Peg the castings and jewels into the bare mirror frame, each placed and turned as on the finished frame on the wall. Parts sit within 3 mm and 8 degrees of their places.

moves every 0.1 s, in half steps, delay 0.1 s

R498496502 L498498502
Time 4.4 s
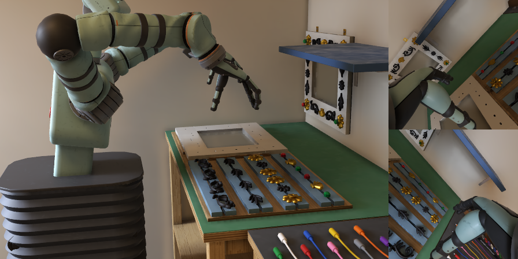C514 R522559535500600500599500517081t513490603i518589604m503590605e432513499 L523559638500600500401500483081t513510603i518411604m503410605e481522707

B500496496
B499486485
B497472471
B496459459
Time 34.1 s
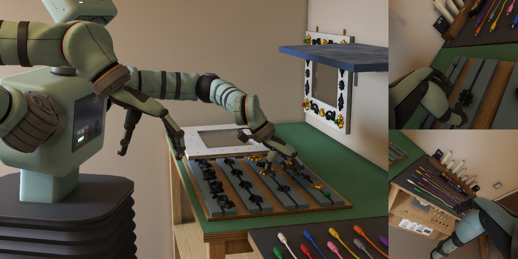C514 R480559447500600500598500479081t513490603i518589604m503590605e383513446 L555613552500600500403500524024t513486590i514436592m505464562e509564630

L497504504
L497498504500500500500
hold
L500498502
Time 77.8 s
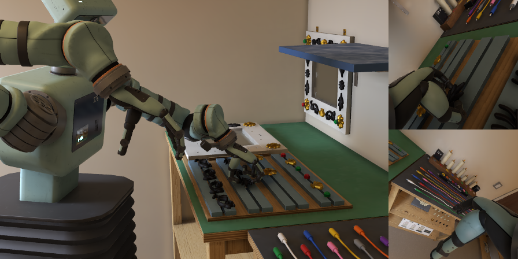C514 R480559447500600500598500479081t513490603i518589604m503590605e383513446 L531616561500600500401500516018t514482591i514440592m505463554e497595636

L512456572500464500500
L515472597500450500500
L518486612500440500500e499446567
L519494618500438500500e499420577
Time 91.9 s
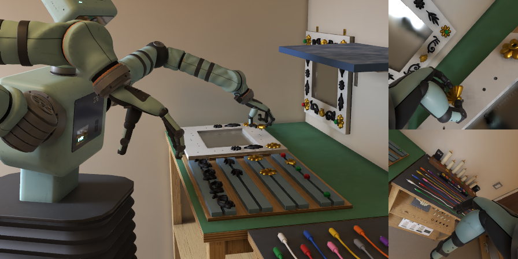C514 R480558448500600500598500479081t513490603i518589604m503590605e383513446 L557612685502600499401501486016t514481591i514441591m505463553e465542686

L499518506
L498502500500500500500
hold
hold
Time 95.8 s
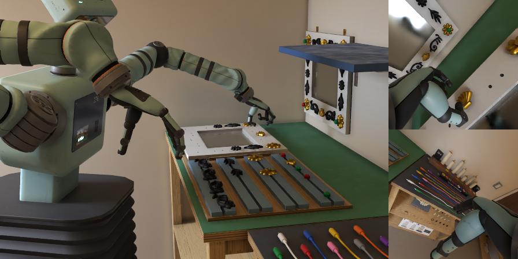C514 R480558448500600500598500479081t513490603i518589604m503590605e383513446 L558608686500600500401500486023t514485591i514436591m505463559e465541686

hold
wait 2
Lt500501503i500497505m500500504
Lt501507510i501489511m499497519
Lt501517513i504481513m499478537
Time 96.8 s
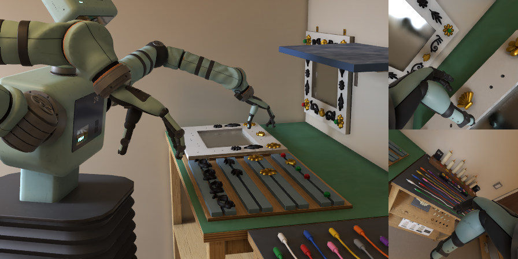C514 R480558448500600500598500479081t513490603i518589604m503590605e383513446 L558608686500600500401500486074t514507604i518413605m505427605e464541686

hold
hold
hold
hold
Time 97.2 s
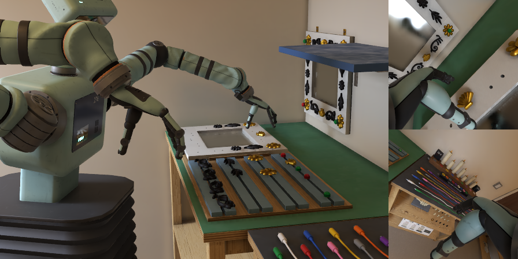C514 R480558448500600500598500479081t513490603i518589604m503590605e383513446 L558608686500600500401500486081t513511603i520414605m506410605e464541686

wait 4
L500484488t499490501i500504500m500506500
L502476470500502498500t499484501i500509500m500512500
L506480438500504500500t500485501i500509499m500513500
L513486407500506500500t500487500m500512500e525498489
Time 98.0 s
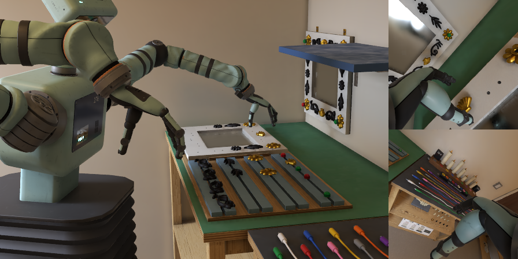C514 R480558448500600500598500479081t513490603i518589604m503590605e383513446 L559605678501600500401501488062t513497604i520424606m506421605e465540686

L516492389500508500500t500487500i500506499m500512500
L518494381500510500500t500487500i500511500m500512500
L518498379500510500500t500488500i500513500m500512500
L518496381498510500500t500491500i500512500m500512500
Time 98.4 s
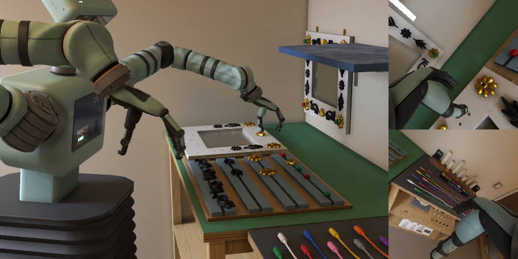C514 R480559448500600500598500479081t513490603i518589604m503590605e384513446 L563605653501600501400501495035t513483605i520434605m506435605e474542682

L516496381498510500500t500498500i500505500m500505500
L516496381500508500500t500498500i500505500m500505500
L516498381500508500500i500501500m500501500
L518498379500510500500t501494498i500503499m500503499
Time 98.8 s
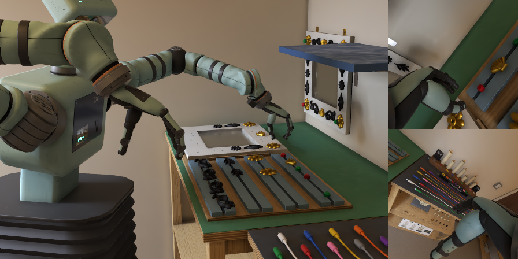C514 R480558448500600500598500479081t513490603i518589604m503590605e383513446 L567605626500600500400500501024t513479605i520441605m505443605e486547673

L518496379500510500500t500499500i500501500m500501500
L516496381498510500500t500496499i500502499m500502499e561514431
L516496381498508500500t500502501i500500501m500500501e556512426
L518496381500508500500t500499500i500501500m500501500e554512417
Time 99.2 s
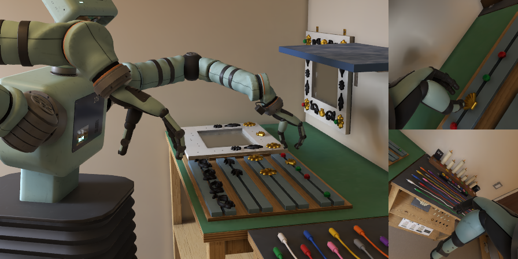C514 R480559447500600500598500479081t513490603i518589604m503590605e383513446 L571604599500600500400500508019t513476604i520443605m505444605e499550658

L518498383500510500500t500495499i500502500m500503500e548512412
L518498381498510498500t500501500i500501500m500499500
L518496381498510498500m500499500
L516496383500508500500
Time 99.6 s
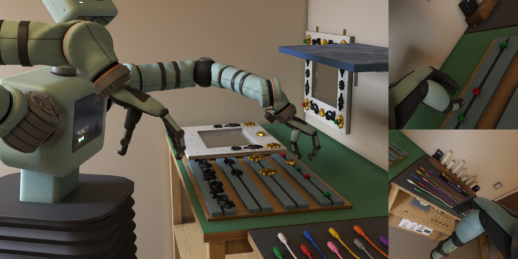C514 R480559447500600500598500479081t513490603i518589604m503590605e383513447 L575605573500600500401500516019t513475604i520444605m505444605e508553637

L516496383500508500500
L518498383498510498500
L516506393498510498500
L514514409498508498500
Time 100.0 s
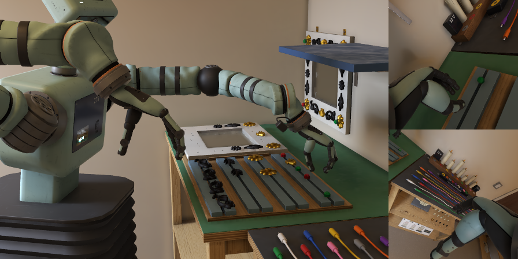C514 R480559447500600500598500479081t513490603i518589604m503590605e383513447 L578605547499600500403499522021t513477604i520444605m505444605e511556612

L509526445
L502530478
L500518498
hold
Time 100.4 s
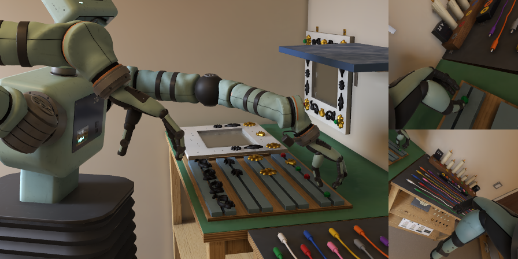C514 R480559447500600500598500479081t513490603i518589604m503590605e383513447 L580611538500600500403500524021t513477604i520444605m505444605e509559602

hold
hold
hold
hold
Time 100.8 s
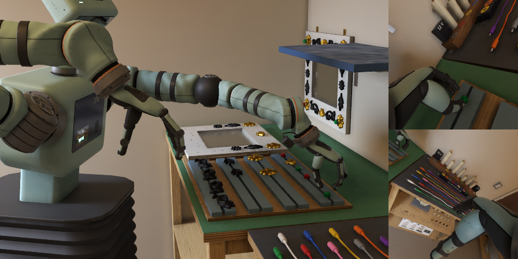C514 R480559447500600500598500479081t513490603i518589604m503590605e383513447 L580611538500600500403500524021t513477604i520444605m505444605e509560602

L497498505
L496498507
hold
hold
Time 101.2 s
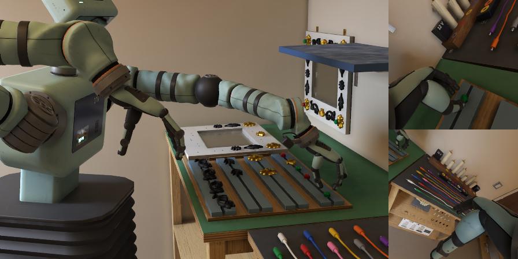C514 R480559447500600500598500479081t513490603i518589604m503590605e383513447 L580611539500600500403500524021t513477604i520444605m505444605e509560602

hold
L498504502
L498514502
L497516504
L497514504
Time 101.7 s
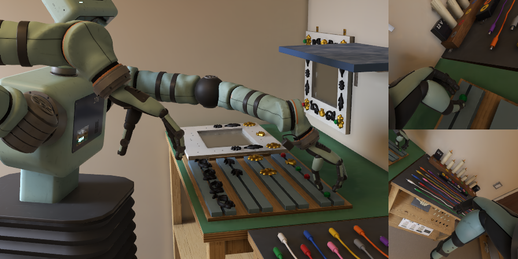C514 R480559447500600500598500479081t513490603i518589604m503590605e383513447 L580613539500600500403500524021t513477604i520444605m505444605e509561602

L495510503
L496506501
hold
L497498504
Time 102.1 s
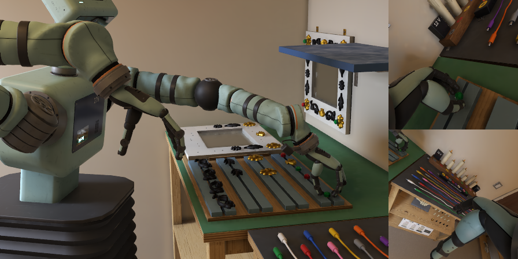C514 R480559447500600500598500479081t513490603i518589604m503590605e383513447 L580616539500600500403500524021t513477604i520444605m505444605e509563602

Lt500498500i500503500m500502500
Lt500496500i500505500m500505500
hold
Lt500496500i500506500m500505500
Lt500496500i500506500m500505500
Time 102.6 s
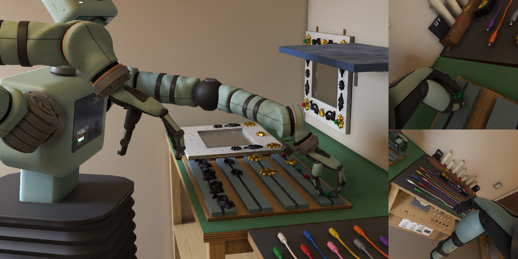C514 R480559447500600500598500479081t513490603i518589604m503590605e383513447 L580616539500600500403500524014t513474604i520447606m505448605e509563602

Lt500501500i500506500m500505500
Lt500498499i500502499m500501499
Lt500493498i499503498m500501498
Lt501490497i499503498m500502498
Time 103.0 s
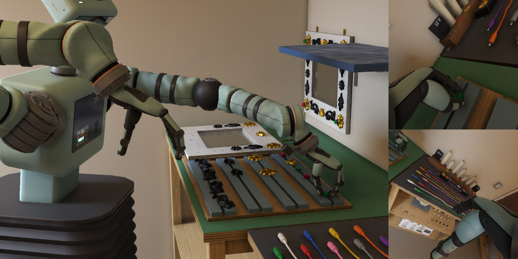C514 R480559447500600500598500479081t513490603i518589604m503590605e383513447 L580616539500600500403500524011t513474604i521450606m506451605e509563602

hold
L498496502t501493498i499504499
L498494502
L497492504i499505499
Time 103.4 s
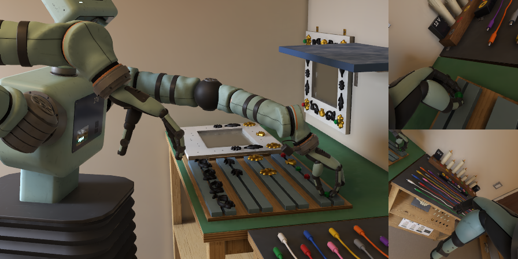C514 R480559447500600500598500479081t513490603i518589604m503590605e383513447 L580616539500600500403500524009t513472604i520450605m506450605e509563602

L497492504
L498492502e498492491
hold
hold
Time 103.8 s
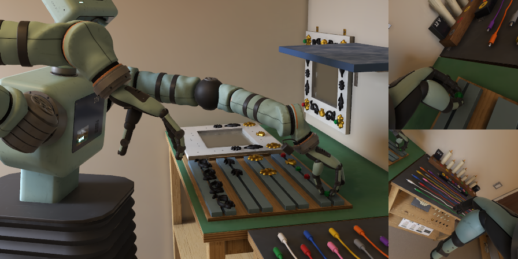C514 R480558447500600500598500479081t513490603i518589604m503590605e383513447 L580615539500600500403500524009t513472604i520450606m506450605e509561601

hold
L497496504
hold
L497492504
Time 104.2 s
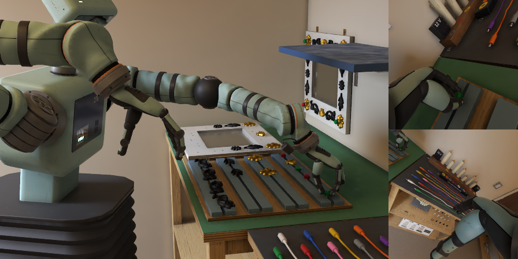C514 R480559447500600500598500479081t513490603i518589604m503590605e383513446 L580615539500600500403500524009t513472604i520450606m506450605e509561602

L497478504
L496462509
L490452537500496500500
L486452569500492500500
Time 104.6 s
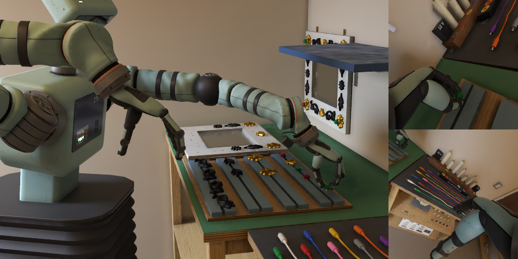C514 R480559447500600500598500479081t513490603i518589604m503590605e383513446 L579608542500600500403500523009t513472604i520450606m506450605e510558607

L483468596500488500500
L481486613500486502500
L480494618500486502500e489484604
L478498618500486502500
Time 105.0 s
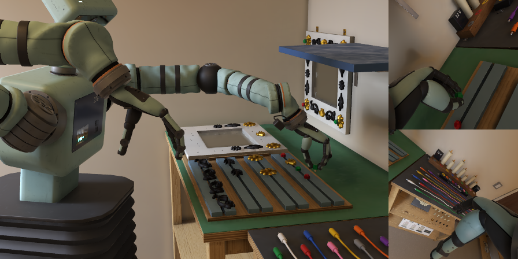C514 R480559447500600500598500479081t513490603i518589604m503590605e383513446 L576604561501600500401501515009t513472604i520450606m506450605e511554624

L478498618500486502500
L478498618500486502500
L478498620502484502500
L480498618502484502500
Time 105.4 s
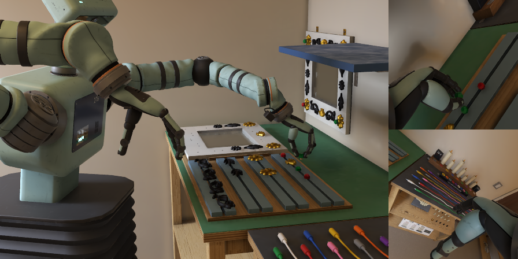C514 R480559447500600500598500479081t513490603i518589604m503590605e383513446 L572604590500600500400500503009t513472604i520450606m506450605e503551651

L480498618500486500500
L478498618500486500500
L479498616500486502500e451480560
L479498616500486502500
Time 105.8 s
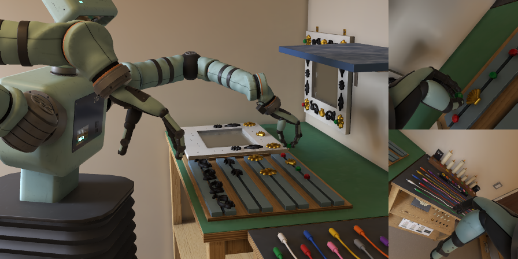C514 R480558448500600500598500479081t513490603i518589604m503590605e383513446 L568604616500600499400500492009t513472604i520450606m506450605e492547667

L479498616500486500500
L481498614502484500500
L481496614502484500500
L479496614500486500500
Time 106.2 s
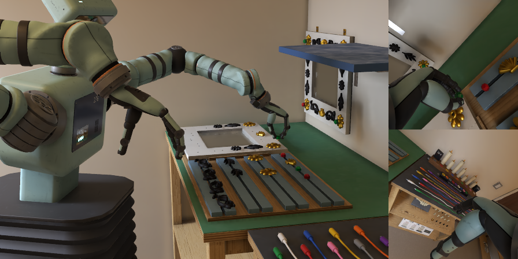C514 R480558448500600500598500479081t513490603i518589604m503590605e383513446 L564604641500600500402500480009t513472604i520450606m506450605e480544678

L479496614500486500500
L479496614500486500500
L479498614500486500500
L481498614502486500500
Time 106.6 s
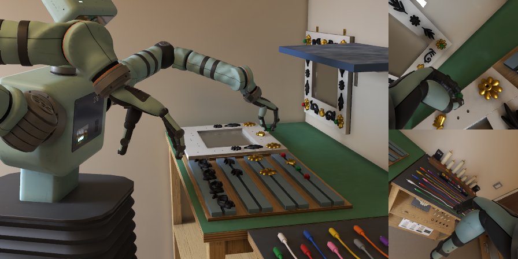C514 R480558448500600500598500479081t513490603i518589604m503590605e383513446 L561604664500600499404500471009t513472604i520450606m506450605e471541683

L479496614502486500500
L479496614500484500500
L479496612500484500500
L479498614502486500500
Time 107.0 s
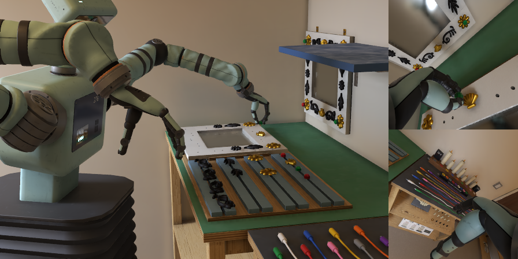C514 R480558448500600500598500479081t513490603i518589604m503590605e383513446 L557604689500600499408500461009t513472604i520450606m506450605e464539686

L479498614502486500500
L480498610500486500500
L481500604500486500500
L482506590502488500500
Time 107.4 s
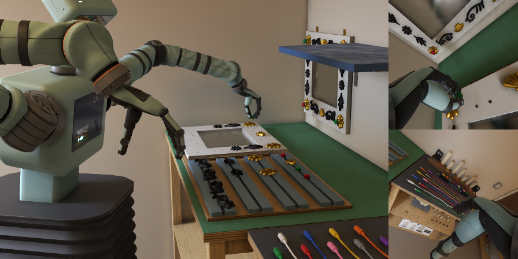C514 R480558448500600500598500479081t513490603i518589604m503590605e384513446 L552605717500600498413499450009t513472604i520450606m506450605e464541686

L488516559
L494520529502496498500
L496512509
hold
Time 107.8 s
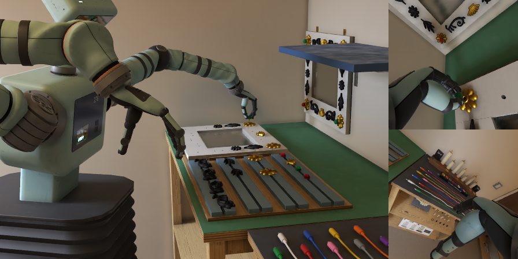C514 R480558448500600500598500479081t513490603i518589604m503590605e384513446 L551609726500600499415500447009t513472604i520450606m506450605e466545686

L498496498500500500500
hold
hold
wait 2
L498496498
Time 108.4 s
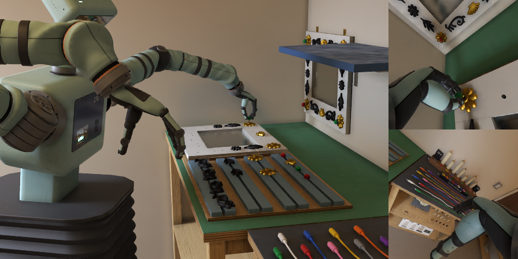C514 R480558448500600500598500479081t513490603i518589604m503590605e384513446 L551609726500600499415500447009t513472604i520450606m506450605e466545686

L497496495
L497496495
hold
hold
L498498498
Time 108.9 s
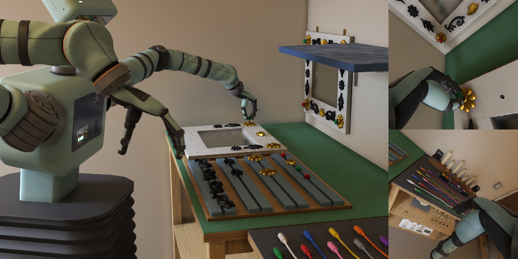C514 R480558448500600500598500479081t513490603i518589604m503590605e384513446 L551609725500600499415500447009t513472604i520450606m506450605e466545686

L498500498
L498504500e509498496
L498506500e509498496
Le504502499
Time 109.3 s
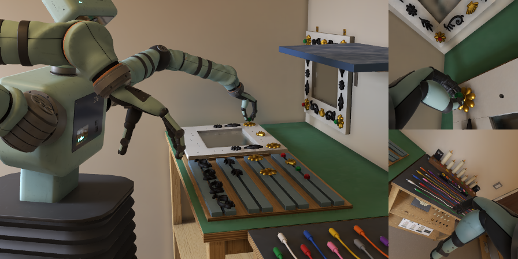C514 R480559448500600500598500479081t513490603i518589604m503590605e384513446 L551610725500600499415500447009t513472604i520450606m506450605e466544686

hold
hold
L498500500
L498502500t501495499i499504499m500502500
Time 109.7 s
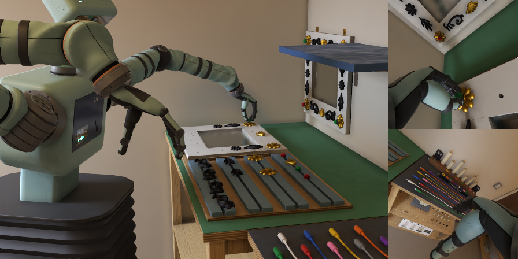C514 R480558448500600500598500479081t513490603i518589604m503590605e383513446 L551611725500600499415500447009t513472604i520450606m506450605e467545686

Lt500498500i500501500m500501500
Lt500501500i500499500m500499500
Lt500501500i500499500
Lt500502500i500498500m500498500
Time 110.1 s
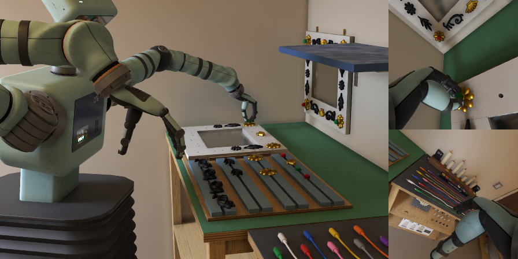C514 R480558448500600500598500479081t513490603i518589604m503590605e383513446 L551611725500600499415500447012t513474604i520449606m506449605e467545686

Lt500502500i500497500m500497500
Lt500503500i500496500m500496500
Li500495500
Lt500501500i500497499m500497500
